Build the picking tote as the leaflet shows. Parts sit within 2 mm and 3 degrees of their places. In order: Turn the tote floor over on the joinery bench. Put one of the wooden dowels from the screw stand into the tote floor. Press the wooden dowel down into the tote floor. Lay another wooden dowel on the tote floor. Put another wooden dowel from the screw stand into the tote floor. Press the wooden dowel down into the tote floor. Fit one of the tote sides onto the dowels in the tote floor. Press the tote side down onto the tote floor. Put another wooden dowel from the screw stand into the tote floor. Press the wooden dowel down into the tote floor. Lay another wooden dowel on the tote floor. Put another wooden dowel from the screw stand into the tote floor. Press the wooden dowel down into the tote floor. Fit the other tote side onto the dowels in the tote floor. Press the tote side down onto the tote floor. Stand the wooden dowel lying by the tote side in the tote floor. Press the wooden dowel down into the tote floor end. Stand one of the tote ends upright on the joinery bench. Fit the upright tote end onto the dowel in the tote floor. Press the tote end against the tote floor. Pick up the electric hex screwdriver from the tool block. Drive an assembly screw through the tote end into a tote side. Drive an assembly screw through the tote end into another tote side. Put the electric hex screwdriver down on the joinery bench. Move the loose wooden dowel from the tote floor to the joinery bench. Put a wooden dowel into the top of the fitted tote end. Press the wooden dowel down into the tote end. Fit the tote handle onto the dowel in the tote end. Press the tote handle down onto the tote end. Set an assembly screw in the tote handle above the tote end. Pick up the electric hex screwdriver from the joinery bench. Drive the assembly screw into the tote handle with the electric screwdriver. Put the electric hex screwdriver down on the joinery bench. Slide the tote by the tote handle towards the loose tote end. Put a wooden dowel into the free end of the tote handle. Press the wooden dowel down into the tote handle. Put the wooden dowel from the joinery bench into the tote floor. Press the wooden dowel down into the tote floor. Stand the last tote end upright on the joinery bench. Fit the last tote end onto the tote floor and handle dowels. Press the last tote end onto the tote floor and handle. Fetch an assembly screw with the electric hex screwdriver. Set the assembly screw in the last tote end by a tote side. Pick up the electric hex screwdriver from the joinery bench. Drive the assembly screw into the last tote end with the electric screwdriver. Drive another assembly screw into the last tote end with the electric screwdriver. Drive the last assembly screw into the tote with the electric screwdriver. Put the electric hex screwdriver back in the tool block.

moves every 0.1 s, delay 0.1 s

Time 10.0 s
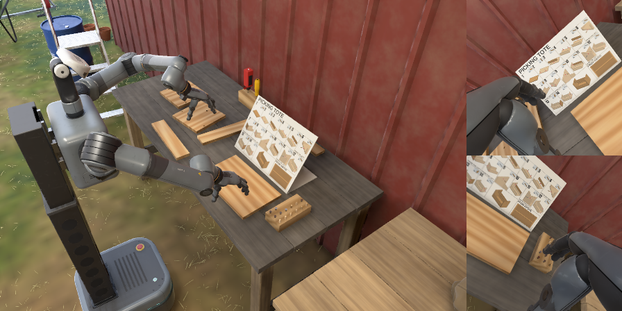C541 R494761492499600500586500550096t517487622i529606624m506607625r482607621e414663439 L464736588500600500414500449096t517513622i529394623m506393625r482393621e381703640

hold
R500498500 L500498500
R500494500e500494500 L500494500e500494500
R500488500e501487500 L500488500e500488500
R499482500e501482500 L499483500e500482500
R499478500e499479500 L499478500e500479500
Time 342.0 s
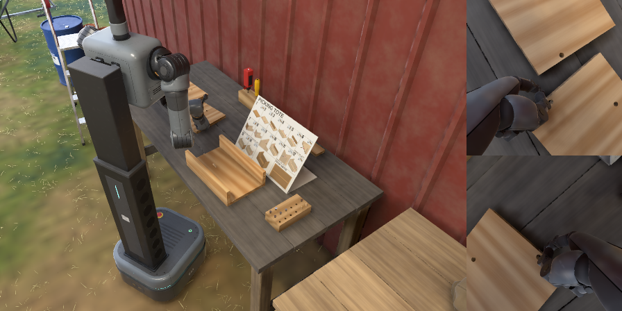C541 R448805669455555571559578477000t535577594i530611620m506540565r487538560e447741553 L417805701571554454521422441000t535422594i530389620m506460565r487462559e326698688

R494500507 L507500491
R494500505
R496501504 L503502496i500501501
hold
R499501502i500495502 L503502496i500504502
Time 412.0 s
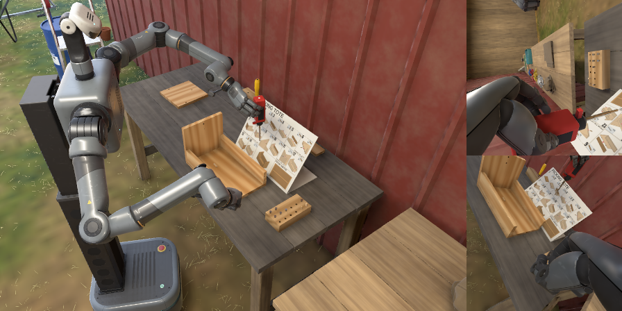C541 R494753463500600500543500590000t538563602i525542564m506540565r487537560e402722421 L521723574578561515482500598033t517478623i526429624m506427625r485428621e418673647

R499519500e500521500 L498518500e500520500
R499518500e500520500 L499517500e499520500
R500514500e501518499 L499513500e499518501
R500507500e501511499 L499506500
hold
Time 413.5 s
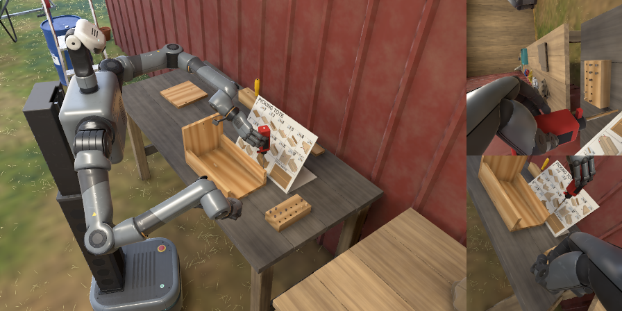C541 R494764462500600500543500590000t538563602i525542564m506540565r487537560e402733421 L526744549576562517479499598033t517478623i526429624m506427625r485428621e434692632

L507517449499498501500e516537458
L507519449t508449473r500509497
L507519449500499500500
L507518449500499500500
L506516453499499500500e509508449
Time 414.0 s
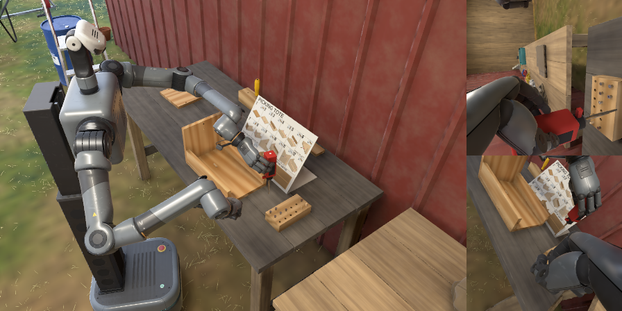C541 R494764463500600500543500590000t538563602i525542564m506540565r487537560e402734421 L531755522574564519476499597033t518478623i526429624m506427624r485429621e443707608

L503510471
L500502489500500500500
hold
hold
hold
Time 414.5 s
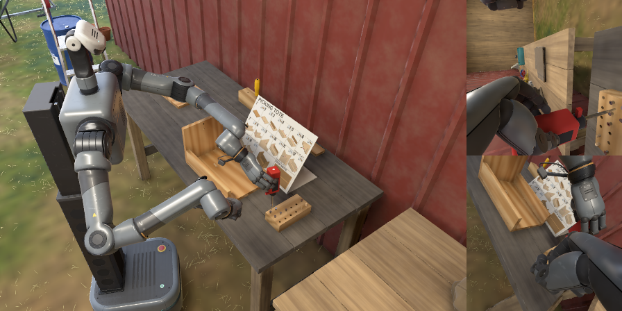C541 R494764462500600500543500590000t538563602i525542564m506540565r487537560e402734421 L533759508574565519475499597033t519478623i526429625m506427624r485429620e445709594

hold
L499502498501500500500
L499505498502500500500
L499505498503500500500t505449473r500507498
L499504498503500500500
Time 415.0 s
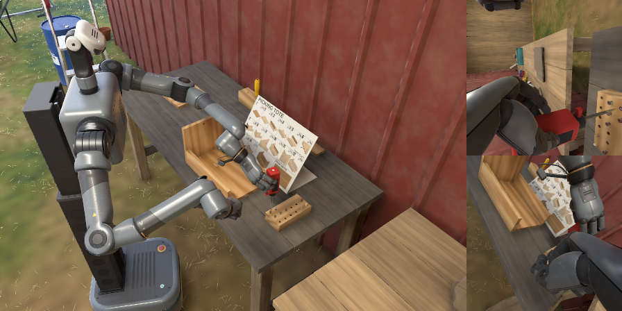C541 R494764463500600500543500590000t538563602i525542564m506540565r487537560e402734421 L533761508573565520475498597033t519478623i526429625m506427624r485429620e445710594

hold
L499501499
L499501500500500500500
L499503501
L500503501
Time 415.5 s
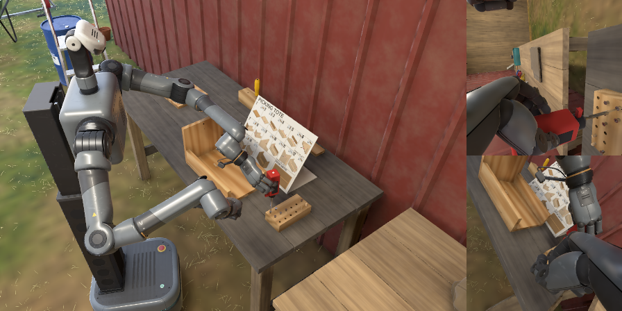C541 R494764463500600500543500590000t538563602i525542564m506540565r487537560e402734421 L533763507573565522475495597033t518478623i526429625m506427624r485429621e445710592

L500503500
hold
L499501500
hold
hold
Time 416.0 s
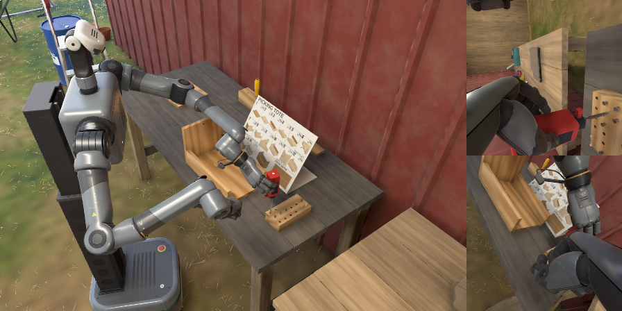C541 R494764463500600500543500590000t538563602i525542564m506540565r487537560e402734421 L533764507573564522475496597033t518478623i526429624m506427624r485429621e445710591

L500498501
L500495500
L499496499
L498498499
hold
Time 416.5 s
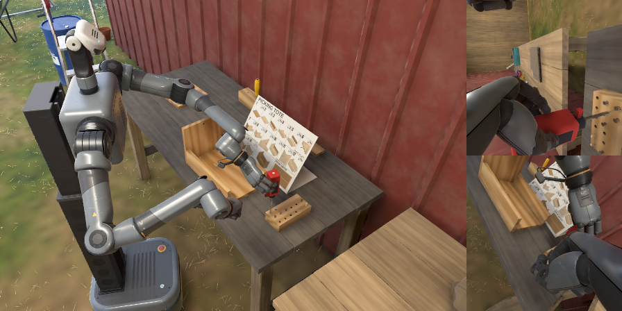C541 R494764463500600500543500590000t538563602i525542564m506540565r487537560e402734421 L533763507573565522475495597033t518478623i526429625m506427624r485429621e445710592

hold
hold
L500499499
L501499499
hold
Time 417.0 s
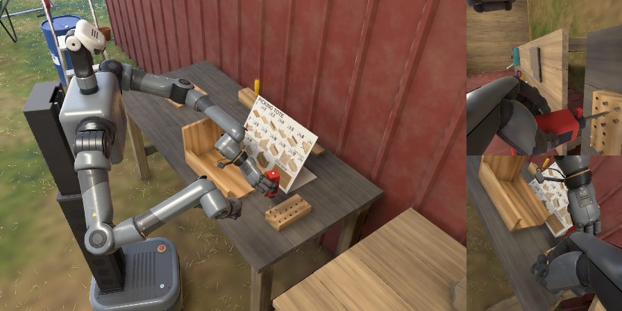C541 R494764463500600500543500590000t538563602i525542564m506540565r487537560e402734421 L533763507573565522475495597033t518478623i526429625m506427624r485429621e445710591

Lt505449474
L499500500
L499502500
L499503500
L499503500
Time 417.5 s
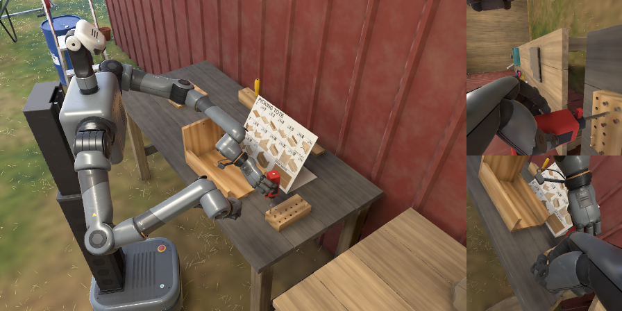C541 R494764463500600500543500590000t538563602i525542564m506540565r487537560e402734421 L533764507573565522475495597033t517478623i526429624m506427624r485428621e445711591

hold
hold
hold
hold
hold
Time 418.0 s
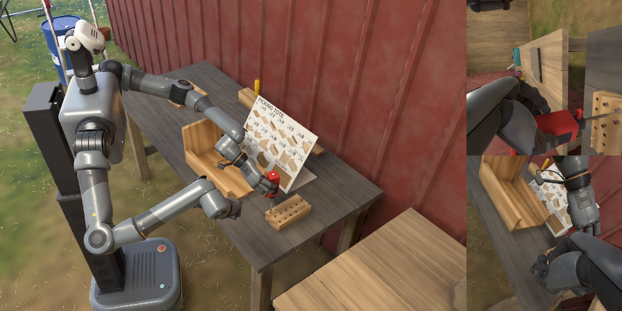C541 R494764463500600500543500590000t538563602i525542564m506540565r487537560e402734421 L532764507574564522475496597033t516478623i526430624m506427624r485428621e445711591

hold
hold
hold
hold
Li498529490r500508499
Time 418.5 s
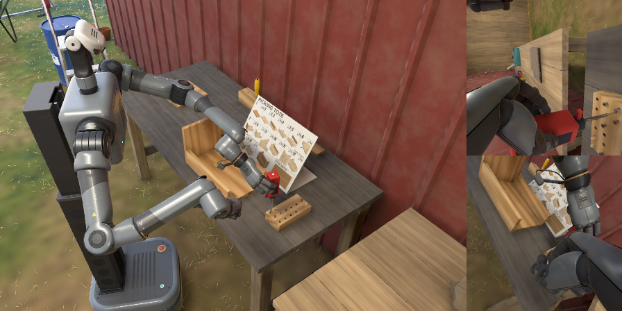C541 R494764463500600500543500590000t538563602i525542564m506540565r487537560e402734421 L533764507574564522475496597033t516478623i526430624m506427624r485428621e445711591

hold
hold
hold
hold
hold
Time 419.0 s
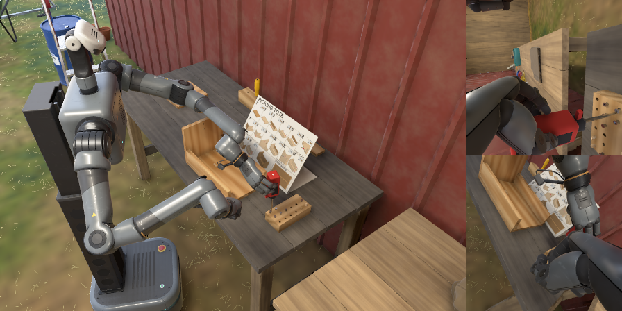C541 R494764463500600500543500590000t538563602i525542564m506540565r487537560e402734421 L533764507574564522475496597033t516478623i526430625m506427625r485428621e445711591

hold
hold
hold
hold
Lt508449474i498529489r500509498
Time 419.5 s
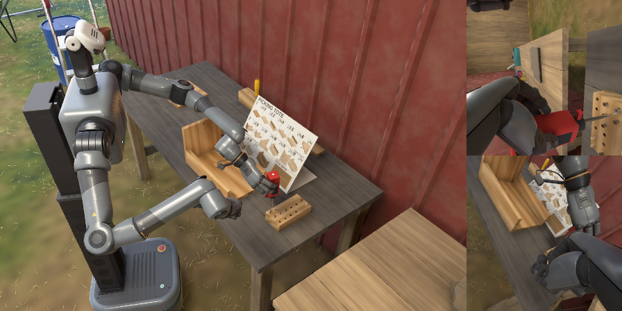C541 R494764463500600500543500590000t538563602i525542564m506540565r487537560e402734421 L533764507574564522475496597033t516478623i526430625m506427625r485428621e445711591

hold
hold
hold
hold
hold
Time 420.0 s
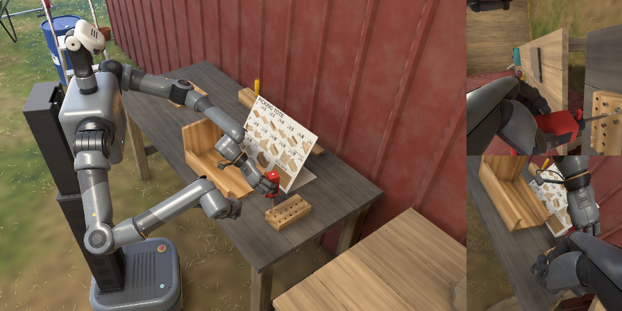C541 R494764463500600500543500590000t538563602i525542564m506540565r487537560e402734421 L532764507574564522475496597033t517478623i526430625m506427624r485428621e445711591

hold
hold
L500499501
L500496501
L502496499
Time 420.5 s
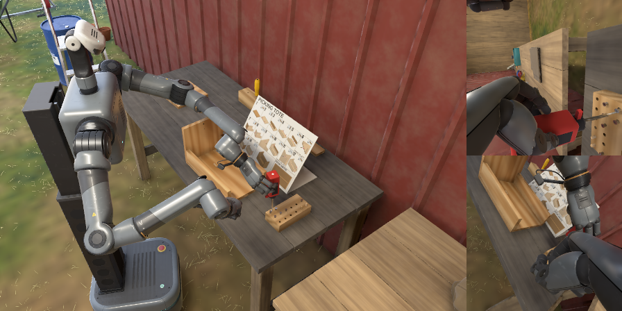C541 R494764463500600500543500590000t538563602i525542564m506540565r487537560e402734421 L532764507573564522475496597033t517478623i526430625m506427624r485428621e445711591

L502498498
hold
hold
hold
hold
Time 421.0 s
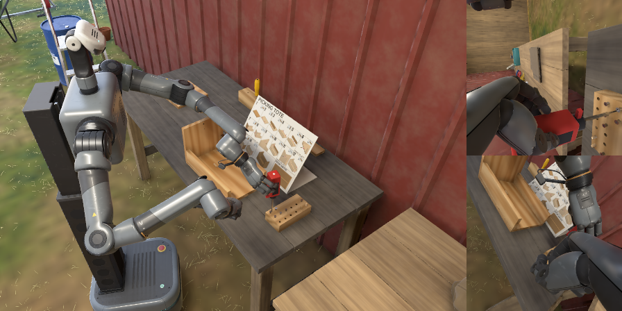C541 R494764463500600500543500590000t538563602i525542564m506540565r487537560e402734421 L533763507573565522475495597033t518478623i526429625m506427624r485429621e445710590

L500499500
L499499500
L497498500
L497499501
L497499501
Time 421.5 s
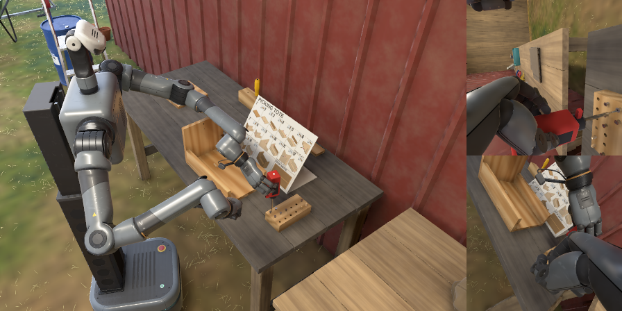C541 R494764463500600500543500590000t538563602i525542564m506540565r487537560e402734421 L533763507573565522475495597033t518478623i526429625m506427624r485429621e445710591

L497499500
hold
L499499500
L499501500
L499502501
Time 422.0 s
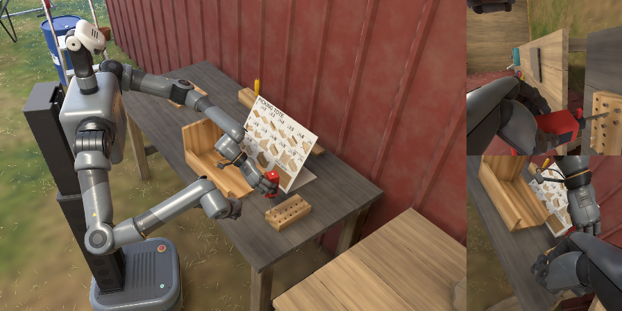C541 R494764463500600500543500590000t538563602i525542564m506540565r487537560e402734421 L532763507573565522475495597033t518478623i526429625m506427624r485429621e445711591

L499503501
L500503501t506449473m500521491r500507499
hold
hold
hold
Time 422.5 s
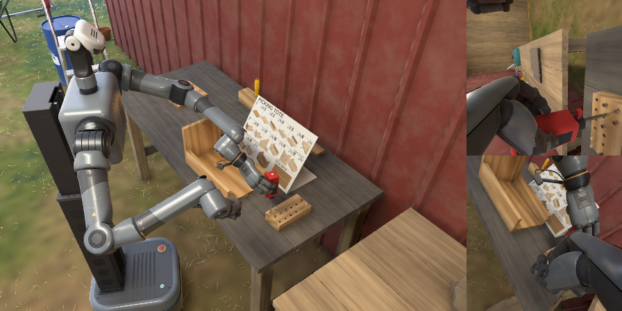C541 R494764463500600500543500590000t538563602i525542564m506540565r487537560e402734421 L532764507574564522475496597033t517478623i526430625m506427624r485428621e445711591

L500501500r500508498
hold
hold
hold
hold
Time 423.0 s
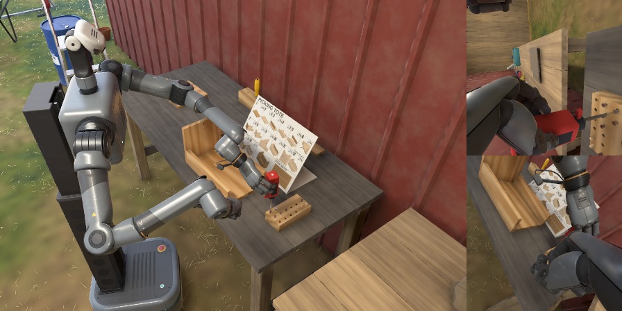C541 R494764463500600500543500590000t538563602i525542564m506540565r487537560e402734421 L532764507573564522475496597033t517478623i526430625m506427624r485428621e445711591

hold
hold
hold
hold
hold
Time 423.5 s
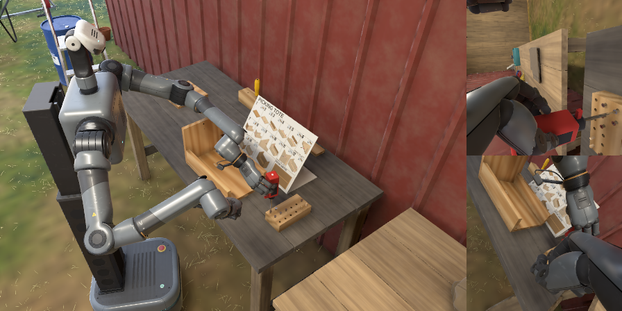C541 R494764463500600500543500590000t538563602i525542564m506540565r487537560e402734421 L532764507573564522475496597033t517478623i526430625m506427624r485428621e445711591

hold
hold
hold
hold
hold
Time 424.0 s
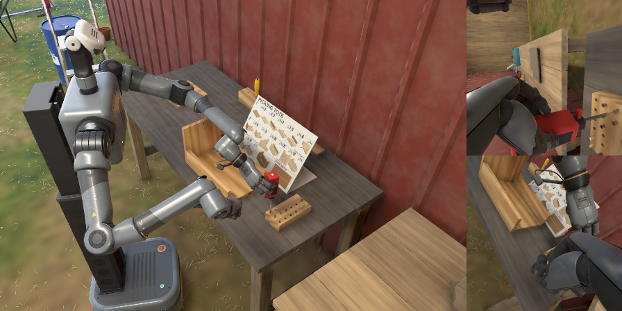C541 R494764463500600500543500590000t538563602i525542564m506540565r487537560e402734421 L532764507573564522475496597033t517478623i526430625m506427624r485428621e445711591

hold
hold
hold
hold
hold
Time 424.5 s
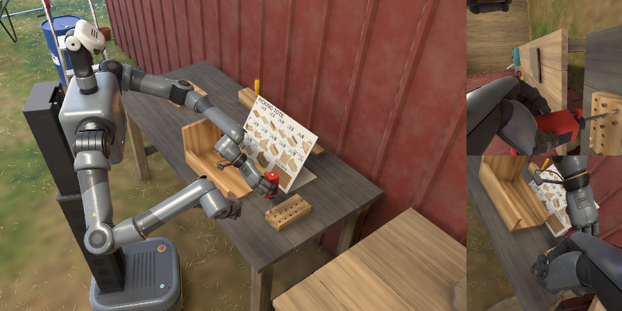C541 R494764463500600500543500590000t538563602i525542564m506540565r487537560e402734421 L532764507573564522475496597033t517478623i526430625m506427624r485428621e445711591

hold
hold
hold
hold
hold
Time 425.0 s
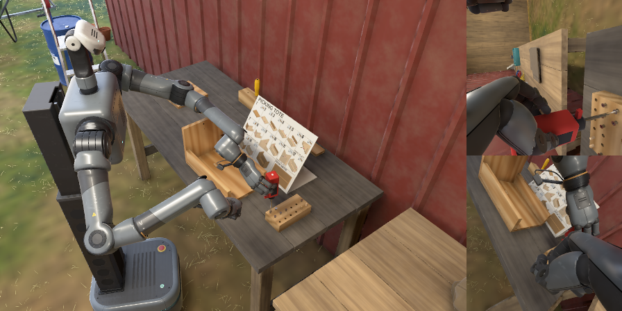C541 R494764463500600500543500590000t538563602i525542564m506540565r487537560e402734421 L532764507573564522475496597033t517478623i526430625m506427624r485428621e445711591

L500497500
L500494500
hold
hold
L499498501
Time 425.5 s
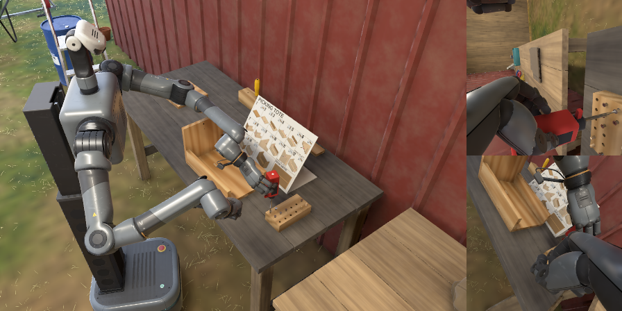C541 R494764463500600500543500590000t538563602i525542564m506540565r487537560e402734421 L532764507573565522475495597033t517478623i526430625m506427624r485428621e445711591

Le502495500
hold
hold
hold
L499499500
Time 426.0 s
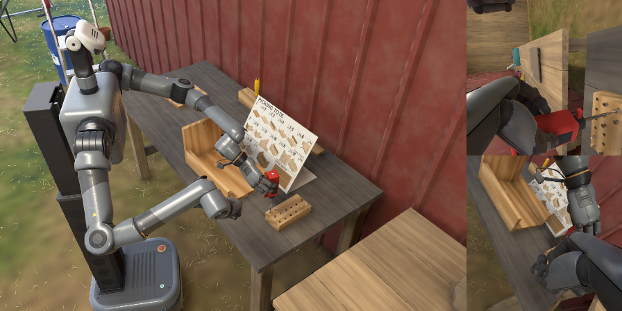C541 R494764463500600500543500590000t538563602i525542564m506540565r487537560e402734421 L532763507573565522475495597033t517478623i526429625m506427624r485428621e445710591

hold
L498499500
hold
hold
hold
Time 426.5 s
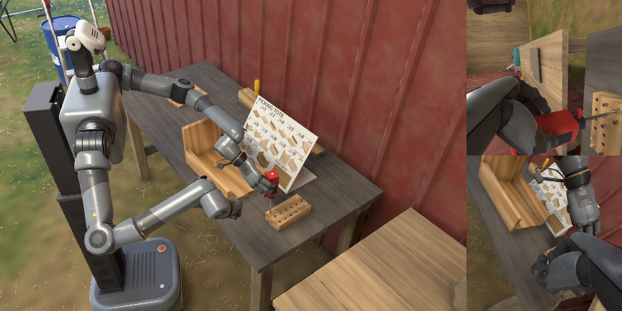C541 R494764463500600500543500590000t538563602i525542564m506540565r487537560e402734421 L532763507573565522475496597033t517478623i526429625m506427624r485429621e445710592

L501499500
L502499500
L502499499
L502498499
hold
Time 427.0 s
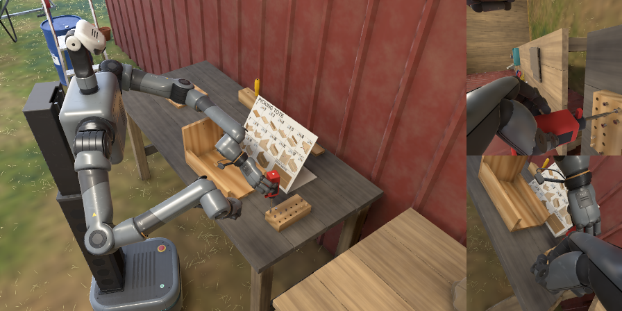C541 R494764463500600500543500590000t538563602i525542564m506540565r487537560e402734421 L533764507573565522475495597033t517478623i526429625m506427624r485428621e445710591

L500499500
L499501500
L499502501
L500502501
L500502500
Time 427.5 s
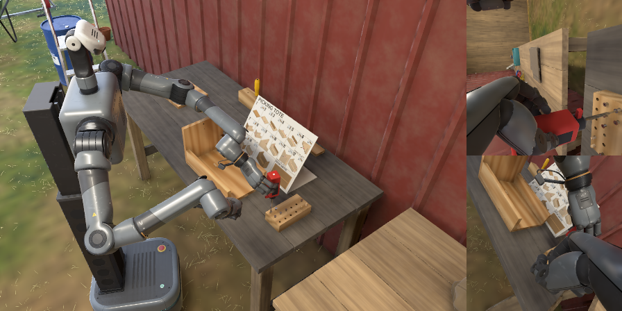C541 R494764463500600500543500590000t538563602i525542564m506540565r487537560e402734421 L533764507573565522475495597033t517478623i526429625m506427624r485428621e445710590

Lr500507499
hold
L500501501t506449474r500508498
hold
hold
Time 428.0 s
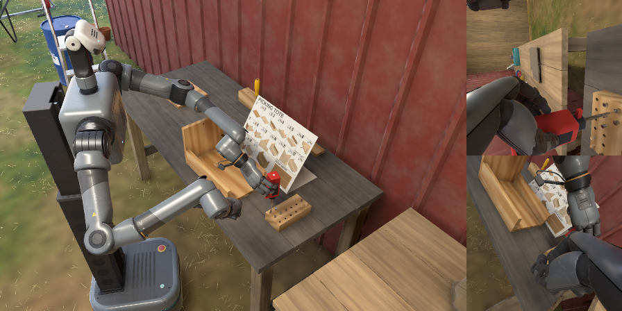C541 R494764463500600500543500590000t538563602i525542564m506540565r487537560e402734421 L533764507573565522475496597033t517478623i526430625m506427624r485428621e445710590

L500502500
hold
hold
hold
L501497501
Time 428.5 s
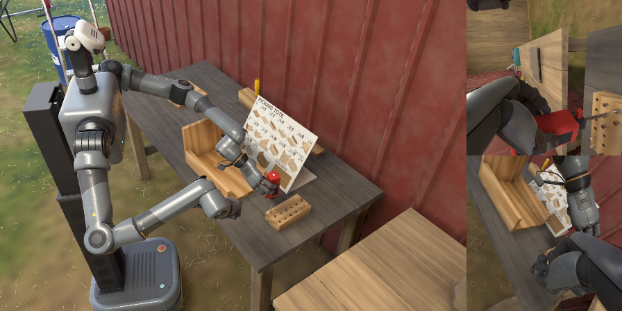C541 R494764463500600500543500590000t538563602i525542564m506540565r487537560e402734421 L533764506573564522475496597033t517478623i526430625m506427624r485428621e445710590

L501491501
L501486500
L499484500
L499481500
L499480500
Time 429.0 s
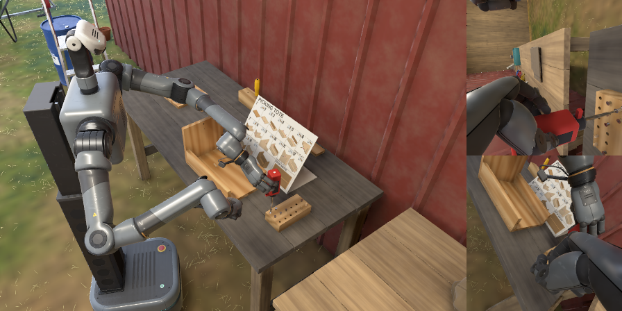C541 R494764463500600500543500590000t538563602i525542564m506540565r487537560e402734421 L533759507573565522475495597033t517478623i526430625m506427624r485428621e446708592

L500480500
L500481500
L499487500
L499494500r499508498
Lr499508498
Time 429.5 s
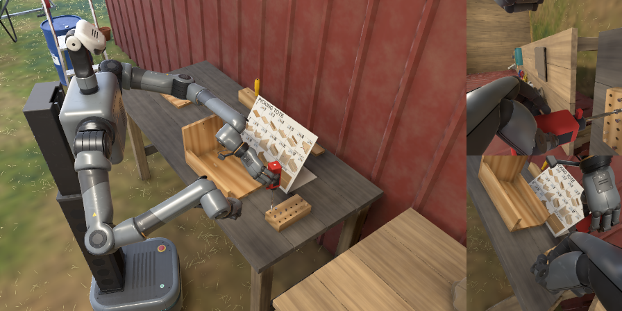C541 R494764463500600500543500590000t538563602i525542564m506540565r487537560e402734421 L533751507573565522475495597033t517478623i526430625m506427624r485428621e446705593

Lr499508498
Lr499508498
Rt499495506i499495512m500499504 Lr499508498
Rt499475518i499501540m500499521r501497513 Lr499508498
Rt491449522i501531558m500527551r500510545 Lr499508498
Rt483439513i504561549m500560554r497548560 Lr499508498
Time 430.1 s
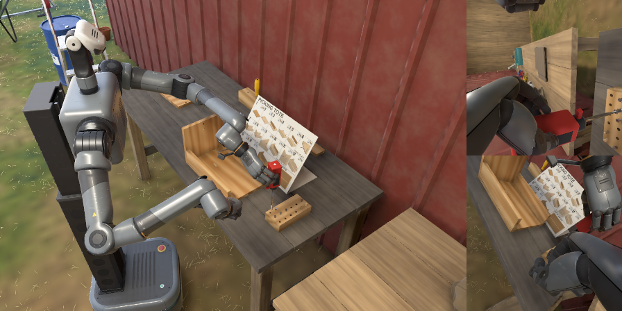C541 R494764463500600500543500590000t538553611i524537577m506538572r487536563e402734421 L533751507573565522475495597033t517478623i526430625m506427624r485428621e446705593

Rt485450502i505562520m500558534r495565545 Lr499508498
Rt487471496i503536499m500538508r495558515 Lr499508498
Ri501514496m500519499 Lr499508498
Rr499513498 Lr499508498
Lr499508498
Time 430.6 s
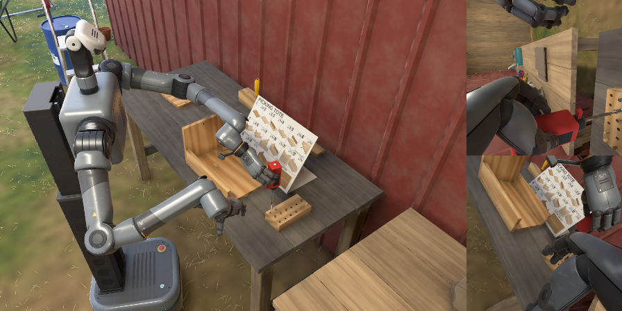C541 R494764463500600500543500590096t519489622i529604624m506601625r482602622e402734421 L533751507573565522475495597033t517478623i526430625m506427624r485428621e446705593

Lr499508498
Lr499508498
Lr499508498
Lr499508498
Lr499508498
Lr499508498
Lr499508498
Lr499508499
Lr499508499
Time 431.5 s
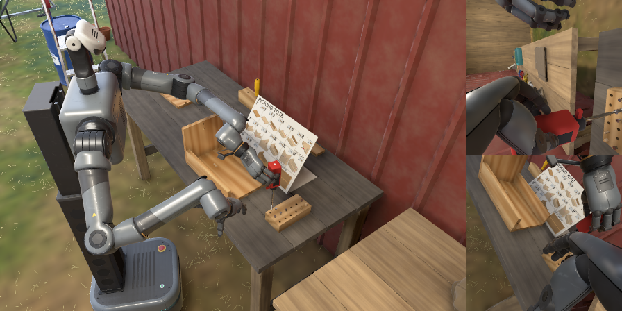C541 R494764463500600500543500590096t517487622i529607623m506607625r482607621e402734421 L533751507573565522475495597033t517478623i526430625m506427624r485428621e446705593

Lr499508498
Lr499509498
Lr499509498
Lr499508498
Lr499508498
Lr499508498
Lr499508498
Lr499508498
Lr499508498
Lr499508498
L499495500r499508498
L499479500r499508498e503488502
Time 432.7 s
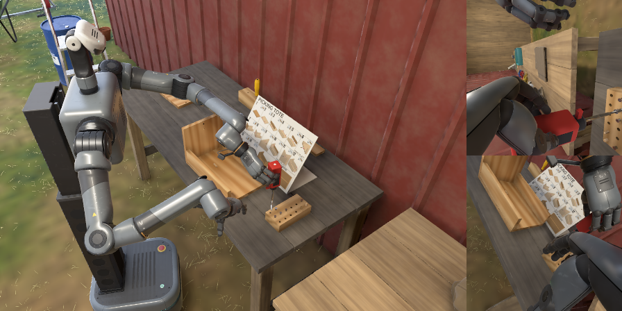C541 R494764463500600500543500590096t517487622i529607623m506607625r482607621e402734421 L533751507573565522475495597033t517478623i526430625m506427624r485428621e446705593

L499461500r499508498e505480502
L499452500r499508498e504478503
L499456500t507449473r499508498e503480502
L499472500r499508498
Lr499508498
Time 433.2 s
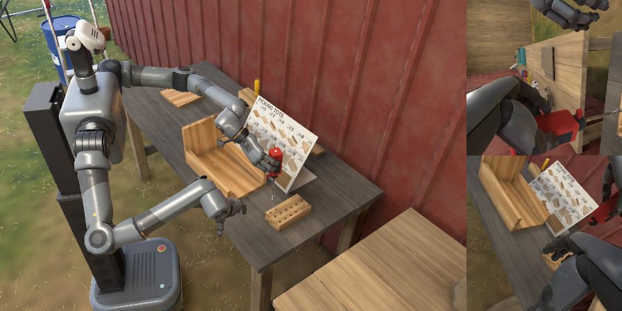C541 R494764463500600500543500590096t517487622i529607623m506607624r482607621e402734421 L533733507573565522475495597033t517478623i526430625m506427624r485428621e448696594

Lr499508498
Lr499508498
Lr499508498
Lr499508499
L499498500r499508499
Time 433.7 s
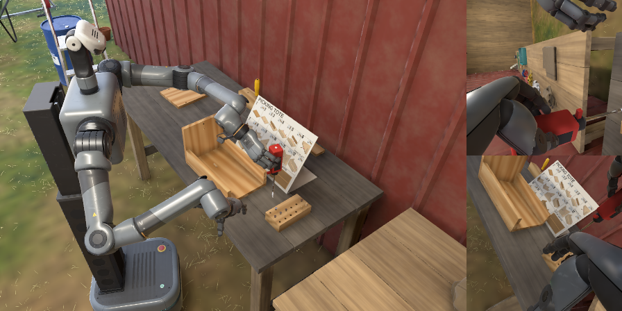C541 R494764463500600500543500590096t517487622i529607623m506607624r482607621e402734421 L533731507573565522475495597033t517478623i526430625m506427624r485428621e448695594

Lt507449474r499508498
Lr499509498 B499500503
Lr499508498 B494500512
Lr499508498 B487500527
L497498502r499508498 B480499543
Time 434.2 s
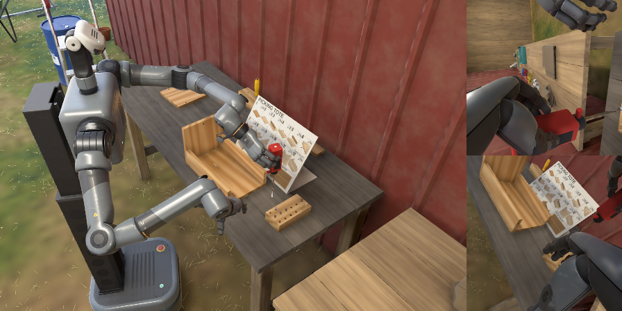C541 R495765465500600500541500591096t517487622i529607623m506607625r482607621e403734421 L533731509572565523473495596033t518478623i526429625m506427624r485429621e446695595

R497497503 L496496504r499508498 B475499555
Lr499508498 B471498563
L498498502r499508498 B468498569
Lt505449473r499508498 B466498572
Lr499507498 B466498571
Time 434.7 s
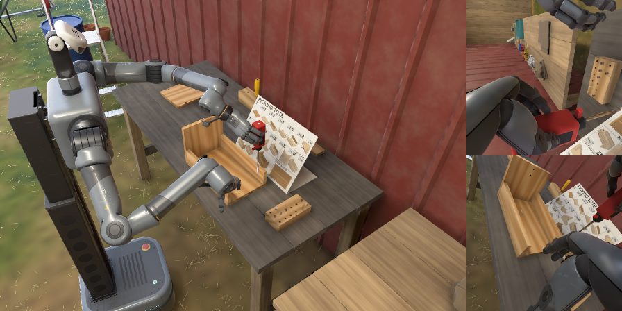C541 R491764493500600500519500598096t517487622i529607623m506607624r482607621e411734428 L518731546565565539452496588033t518478623i526429625m506427624r485429621e417695608

Lr499508498 B467498567
Lt506449474r499508498 B470498561
Lr499508498 B475498552
Lr499508498 B481499539
L502500498r499508498 B488499524
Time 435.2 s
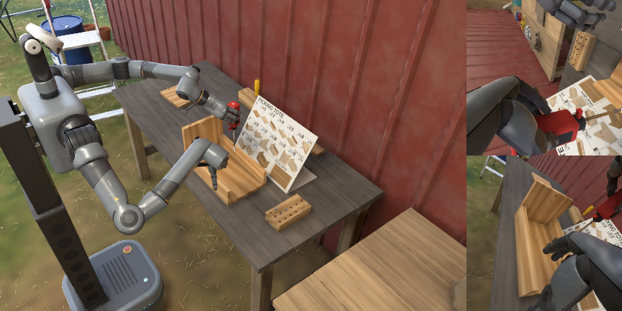C541 R480764520500600500496500600096t517487622i529607623m506607624r482607621e419734439 L493730577555564553433496574033t518478623i526430625m506427624r485429621e380695615

Lr499508498 B494499510
R501501498 L502500497r499508498
R501501498 Lr499508498
L500499500r499508498
Lr499508498
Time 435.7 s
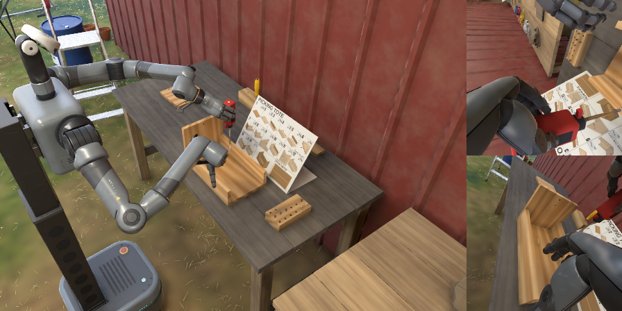C541 R479764522500600500493500600096t517487622i529607623m506607624r482607621e419734440 L491731579553565555431495572033t518478623i526430625m506427624r485429621e373695614

Lr499508498
Lr499508498
Lr499507498
Lr499507498
Lr499507499
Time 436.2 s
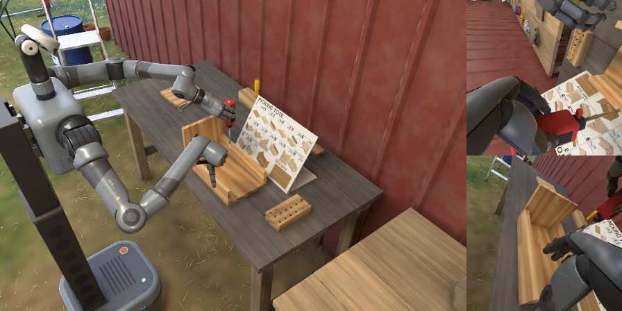C541 R479764522500600500493500600096t517487622i529607623m506607624r482607621e419734440 L491731580553565555431495572033t518478623i526430625m506427624r485429621e373695614

Lr499507499 B500500500
Lr499507499
Lr499508498
Lr499508498
Lr499508498
Lr499508498
Lr499508498
Lr499508498
Lt505449474r499508498
Lr499508498
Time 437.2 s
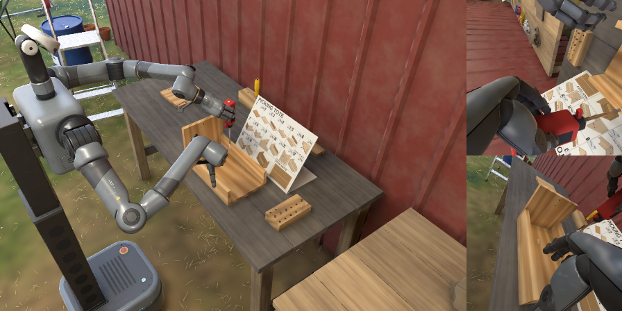C541 R479764522500600500493500600096t517487622i529607623m506607624r482607621e419734440 L491731580553565555431495572033t518478623i526430625m506427624r485429621e373695614

Lr499508498
Lr499508498
Lr499508498
Lr499508498
Lr499508498
Lr499508498
Lr499508498
Lr499508498
Lr499508498
Lt506449474r499508498
Lr499508498
Lr499508498
Lr499508498
Lr499508498
Lr499508498
Lr499508498
Lr499508498
Lr499508498
Lr499508498
Lr499508498
Lr499508498
Lr499508498
Lr499508498
Lr499508498
Lt507449474r499508498
Lr499508498
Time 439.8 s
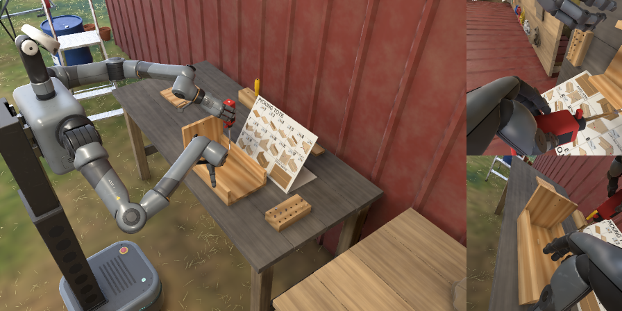C541 R479764522500600500493500600096t517487622i529607623m506607624r482607621e419734440 L491731580553565555431495572033t517478623i526430625m506427624r485428621e373695614

Lr499508499
Lr499507499
Lr499507498
Lr499508498
Lr499508498
